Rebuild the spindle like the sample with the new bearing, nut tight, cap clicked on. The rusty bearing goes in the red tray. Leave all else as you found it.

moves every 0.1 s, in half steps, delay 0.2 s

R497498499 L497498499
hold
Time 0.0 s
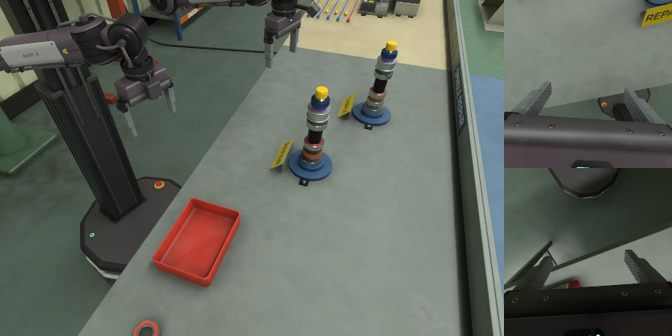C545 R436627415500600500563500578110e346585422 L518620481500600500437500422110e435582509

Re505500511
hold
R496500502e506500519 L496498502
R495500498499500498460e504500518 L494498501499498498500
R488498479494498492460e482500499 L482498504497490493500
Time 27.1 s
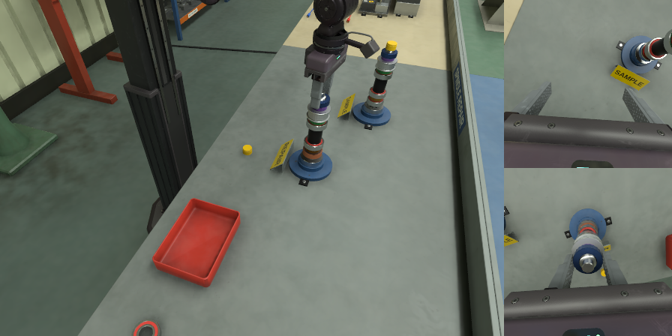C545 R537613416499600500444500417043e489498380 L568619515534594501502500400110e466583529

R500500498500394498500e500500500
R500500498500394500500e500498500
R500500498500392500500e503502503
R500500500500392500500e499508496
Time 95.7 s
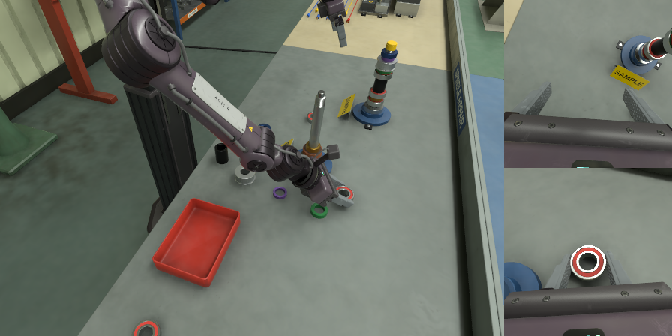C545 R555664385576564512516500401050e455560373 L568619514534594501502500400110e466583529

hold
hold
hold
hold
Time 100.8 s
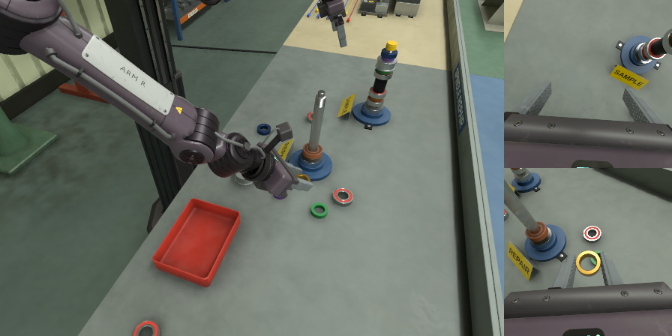C545 R525640374570564531541500409036e428536352 L568619514534594501502500400110e466583530

R487576464
R491554480
R495532495498500500521
R498514500
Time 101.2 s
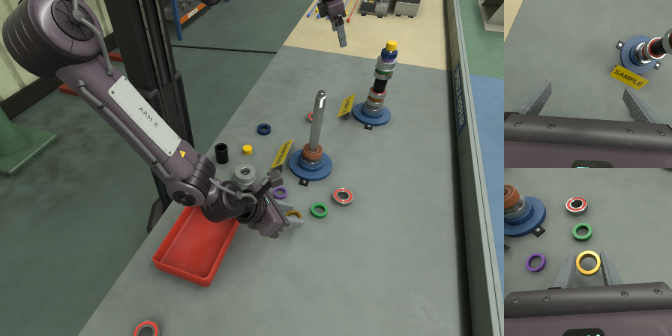C545 R521659364570564532541500409036e434548358 L568619514534594501502500400110e466583530

hold
hold
hold
hold
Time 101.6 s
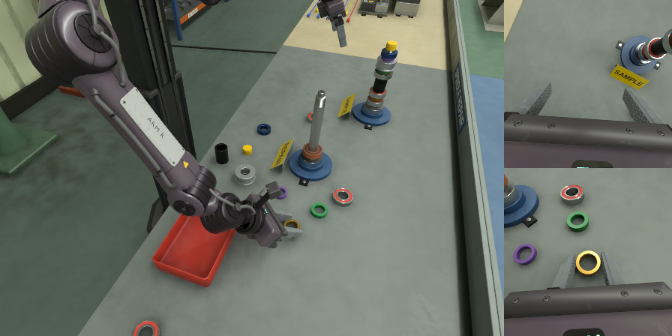C545 R520664363570564531541500409046e436552361 L568619514534594501502500400110e466583530

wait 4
R500498502
hold
hold
hold
R500478508500500500514
R501460518
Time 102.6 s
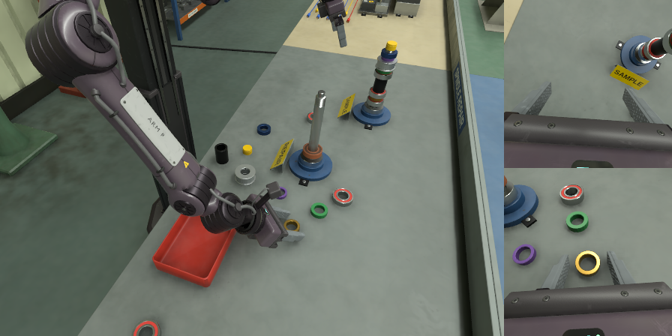C545 R521664363570564531541500409057e436552361 L568619514534594501502500400110e466583530

R503458543
R506462571
R510462586
R509464593
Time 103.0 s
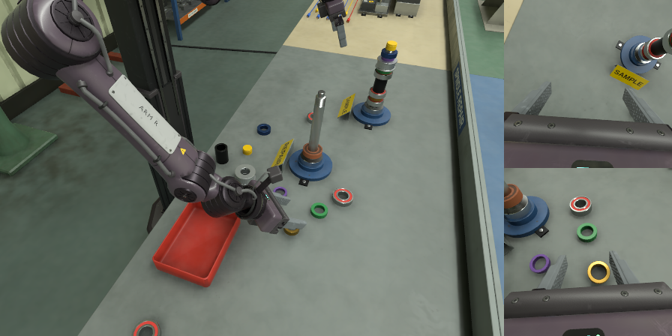C545 R521657370570565531541500409070e433547357 L568619514534594501502500400110e466583530

R510464595
R510464595
R510466595e511498501
R511468592e517502504
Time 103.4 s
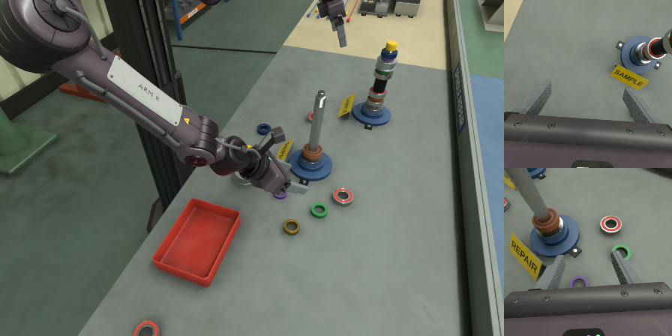C545 R524649390570565531541500409071e431543356 L568619514534594501502500400110e466583530

R519482582e525516510
R528500569e535526516
R542524553
R553542536
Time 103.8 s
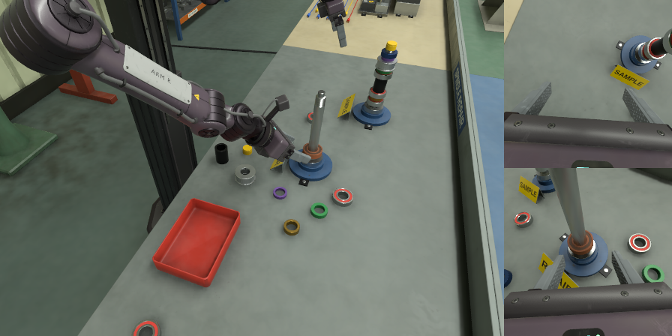C545 R527644409570565531541500409071e434544357 L568619514534594501502500400110e466583529

R545538524
R528522513
R510510506
R500500502500502500460
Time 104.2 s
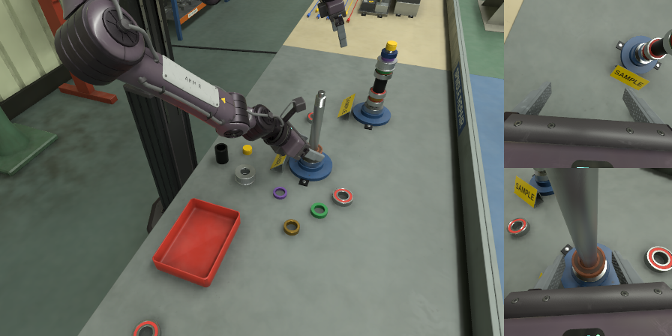C545 R538651416570564531541500409071e444553363 L568619514534594501502500400110e466583529

R498498500500500500460
R498500500500500498460
hold
R499500502500500500460
